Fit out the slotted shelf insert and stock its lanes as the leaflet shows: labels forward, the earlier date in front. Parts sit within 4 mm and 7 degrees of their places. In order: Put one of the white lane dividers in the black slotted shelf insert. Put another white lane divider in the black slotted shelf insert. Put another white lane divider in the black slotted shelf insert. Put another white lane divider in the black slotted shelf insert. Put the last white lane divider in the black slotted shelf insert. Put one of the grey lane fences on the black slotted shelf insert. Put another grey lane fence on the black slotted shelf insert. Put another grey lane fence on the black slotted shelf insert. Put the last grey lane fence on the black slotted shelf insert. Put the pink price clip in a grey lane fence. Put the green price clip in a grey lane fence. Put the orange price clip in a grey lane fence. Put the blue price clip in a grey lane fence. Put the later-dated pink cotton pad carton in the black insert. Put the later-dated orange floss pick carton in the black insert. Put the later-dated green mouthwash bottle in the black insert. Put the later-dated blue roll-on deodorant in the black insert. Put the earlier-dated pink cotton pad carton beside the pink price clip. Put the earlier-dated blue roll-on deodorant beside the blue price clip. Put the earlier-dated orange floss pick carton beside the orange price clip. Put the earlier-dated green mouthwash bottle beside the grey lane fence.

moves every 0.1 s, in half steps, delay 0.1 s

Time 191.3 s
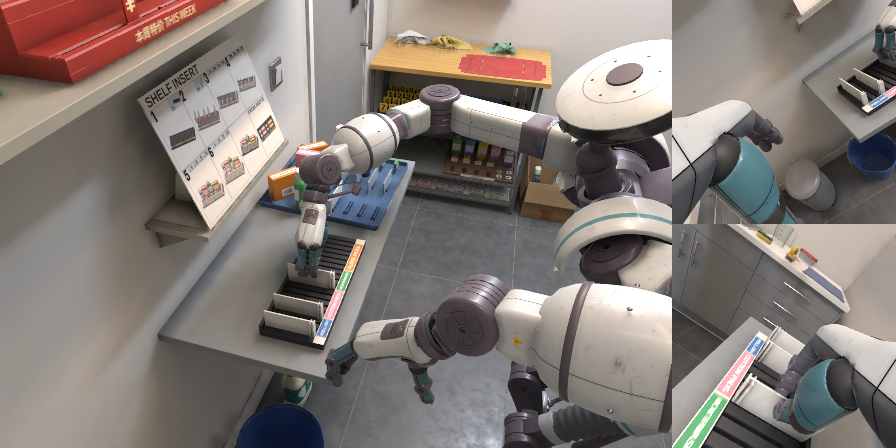C538 R486727491496599489473488404000t521550653i530568654m506568655e576666597 L521682375500600500594500467119t522514652i530370654m506370654e642607307

R500512500t502521491m501490495
R500512500
R500510500
hold
hold
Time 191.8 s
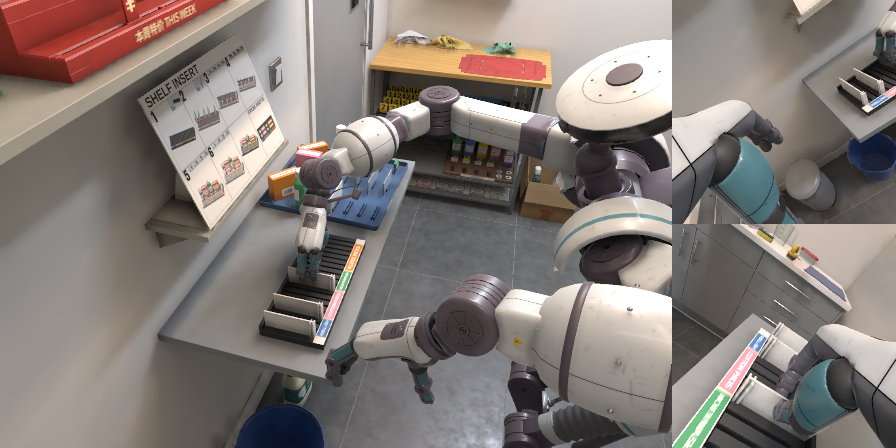C538 R486730491496599489473488404000t521550653i530567654m507567654e576667597 L521681375500600500594500467119t522514652i530370654m506370654e642607307

R500500500t501518494i499490496m500493497
Rt500507498i500496499m500497499
Rt500499500i500501500m500501500
R500500500
Ri500501500
Rt500500499m500501500
Rt500498500i500502500m500503500
Rt500494500i500505500m500506500
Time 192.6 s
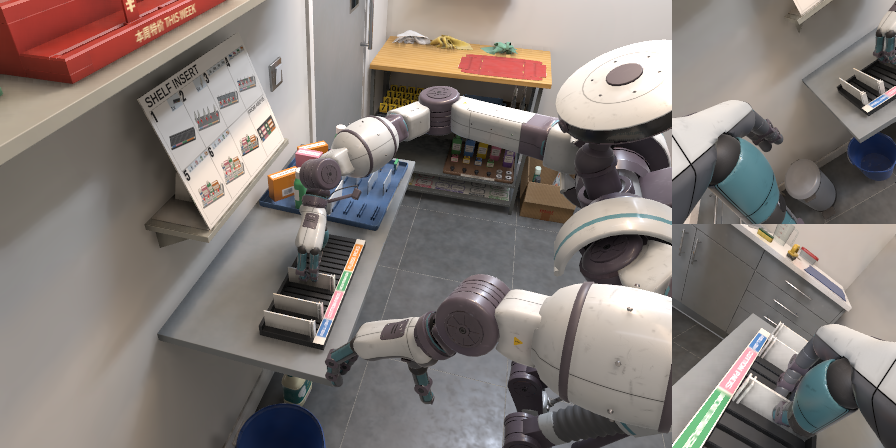C538 R486729491496599489473488404002t521548653i530570654m506569655e576667597 L521682375500600500594500467119t522514652i530370654m506370654e642607307

Ri500506500m500504500
Ri500503500
R500488500
R500468500
R501454511500506500500e509470511
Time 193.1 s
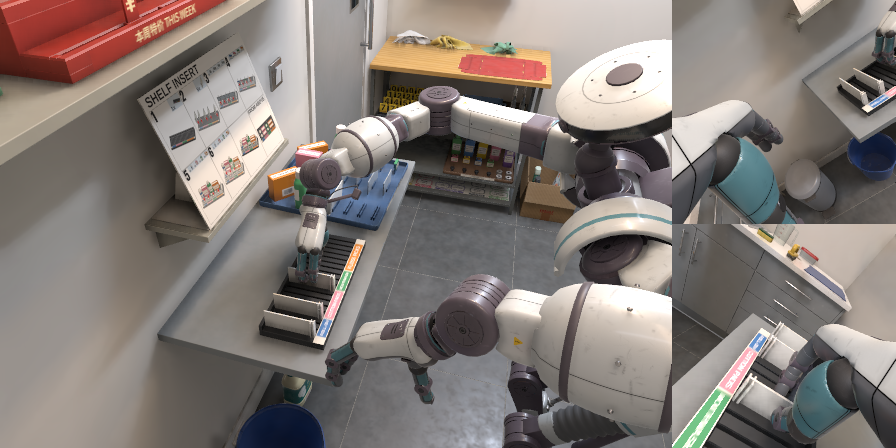C538 R486729491496599489473488404012t521542653i530575654m506574655e576667597 L521682375500600500594500467119t522514652i530370654m506370654e642607307

R506454527498514499500e525464526
R510468549498524501500e544466542
R513484569498532501500e559472553
R512496579498538501500e565474555
R511496581497540503500e566474551
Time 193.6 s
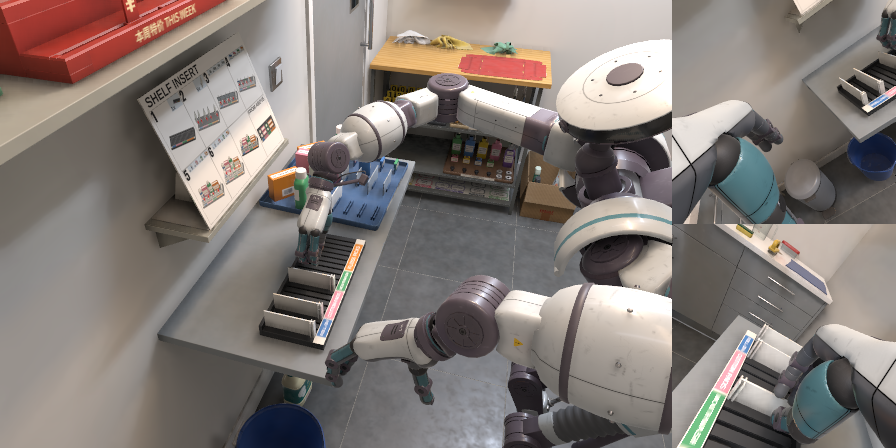C538 R488720499494599489459487410012t521542653i530575654m506574655e584659604 L521682375500600501594500467119t522514652i530370654m506370654e642607307

R509498580497538503500e565472547
R509496580497538503500
R511498581498540501500
R511498581498540501500
R511498581498538501500e561482533
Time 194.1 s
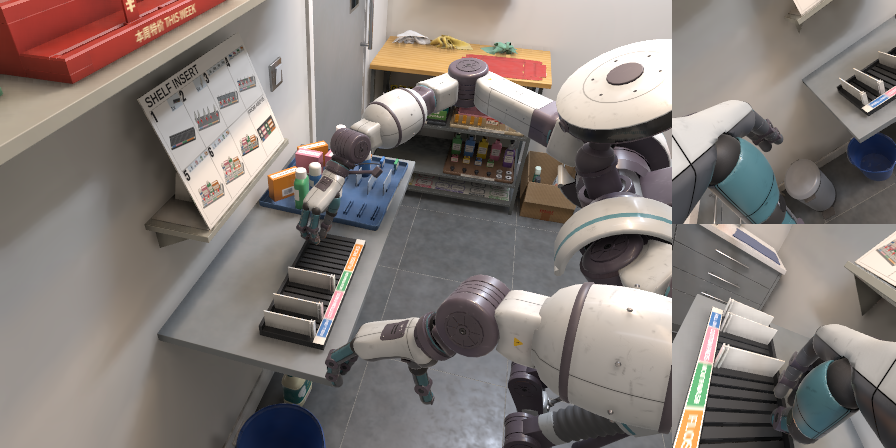C538 R490719520488599489431484429012t521542653i530575654m506574655e600653616 L521682375500600501594500467119t522514652i530370654m506370654e642607307

R513498581497538503500e562484531
R513496581499540504500
R514496579499540504500
R514496579499540502500
R514498579499540502500
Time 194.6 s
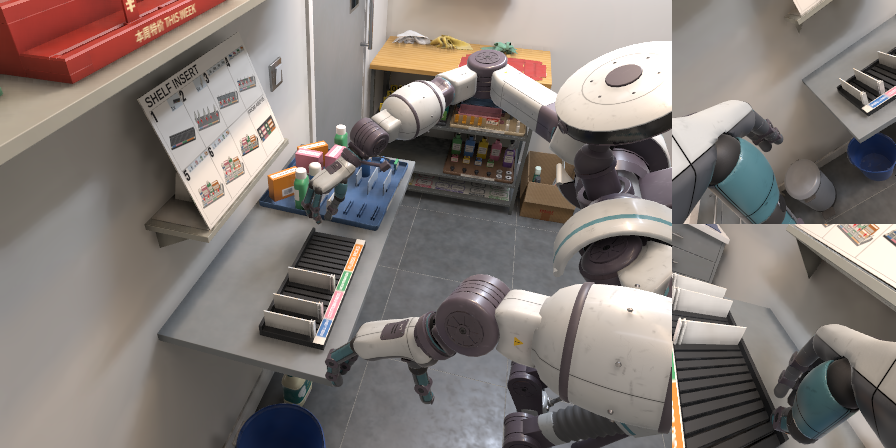C538 R492719540482598491412480457012t521542653i530575654m506574655e615651624 L521681375500600501594500467119t522514652i530370654m506370654e642608307

R514496579499540504500e549510517
R514498577501538504500 Le498496499
R514496577501538504500
R519504577501540502500e538518512
R517496576501540504500e540508512
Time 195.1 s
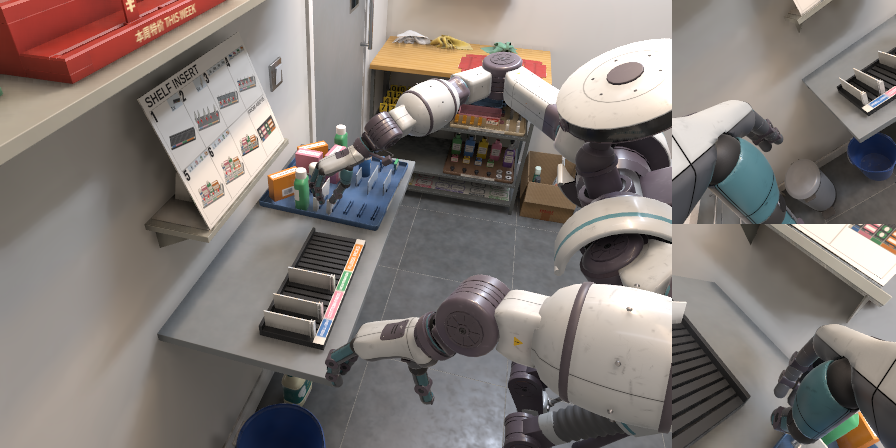C538 R495718560478597497403478489012t521542653i530574654m506574655e628655629 L521682375500600501594500467119t522514652i530370654m506370654e642607307

R517496576501540504500e531506507
R517500574501540502500
R516494572501538502500
R515510561501532502500
R510522543501524502500
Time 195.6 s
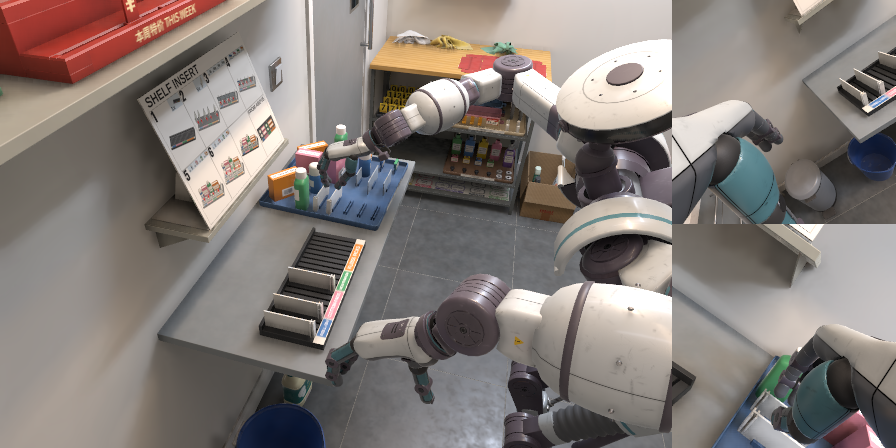C538 R499717580475597504406475522012t521542653i530574654m506574655e637657632 L521681375500600501594500467119t522514652i530370654m506370654e642607307

R506526523502514501500
R502516509
R499506502
hold
hold
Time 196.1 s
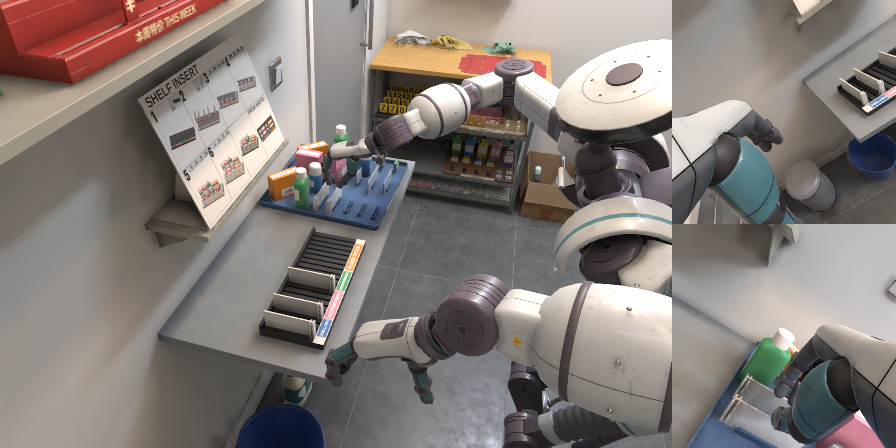C538 R500721586475596508409473533012t521542653i530574654m506574655e638659632 L521682375500600500594500467119t522514652i530370654m506370654e642607307

R500518500
R500536500e494508498
R500546500e492512498
R500538500t500502501m499498500e496510499
R502532499t500505501i500497501m499495500
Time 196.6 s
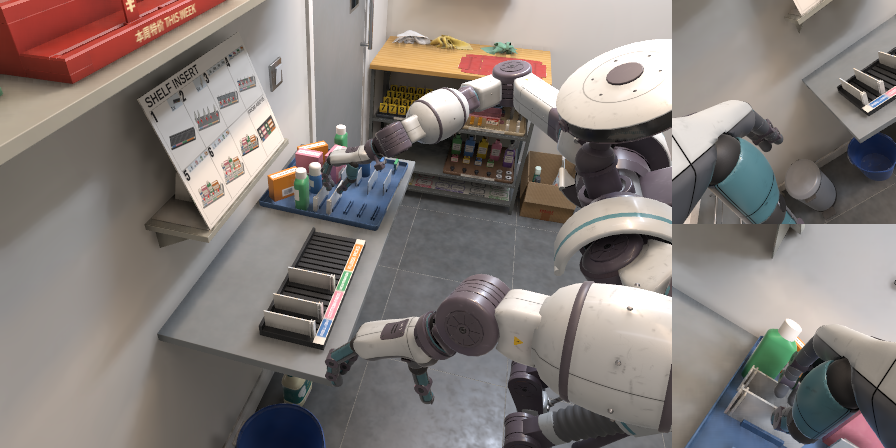C538 R500727586475596508409473533012t521542653i530574654m506574655e637661632 L521682375500600500594500467119t522514652i530370654m506370654e642607307

R502518501t500505500m500495500
R500510500t500507500i500495500m500494500
R500504500t500506500i500493500m500494500
Rt500501500i500494500m500499500
Rt501506498i499497499m500497498
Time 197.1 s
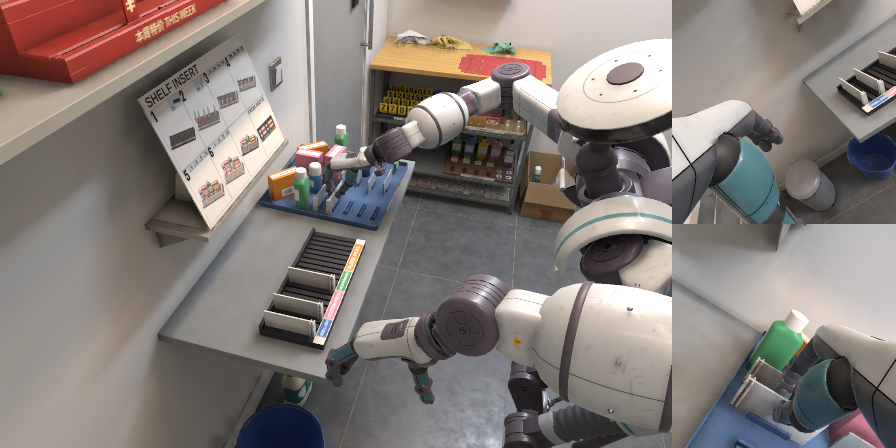C538 R500731586475596508409473532000t521548654i530569656m505568656e637663632 L521682375500600500594500467119t522514652i530370654m506370654e642607307

Rt502516494i499493496m501494496
Rt503524491i499488494m501492496
Rt503526490i499486494m501490496
R500486500
R500464500
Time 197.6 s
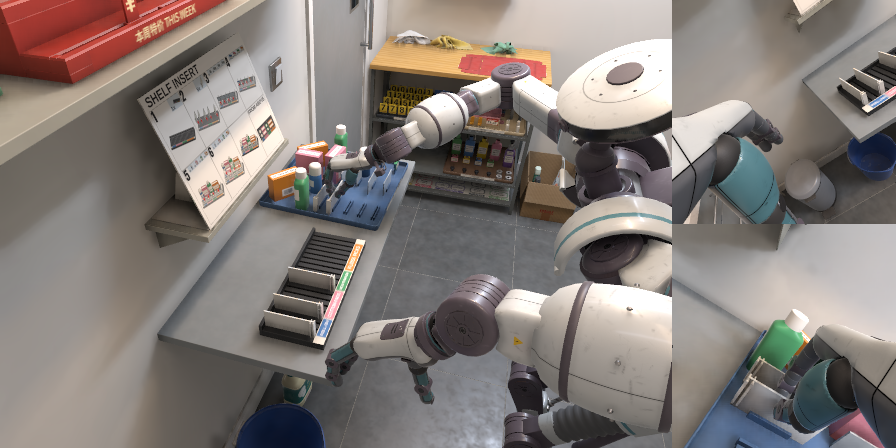C538 R501731586475596508409474532000t521550653i529568654m506568655e637663632 L521682375500600500594500467119t522514652i530370654m506370654e642607307

R498450487500492500500i500486494
R495458463501476498500
R492470443501464496500e490478497
R491478434499460496500e488472498
R491478433499460496500
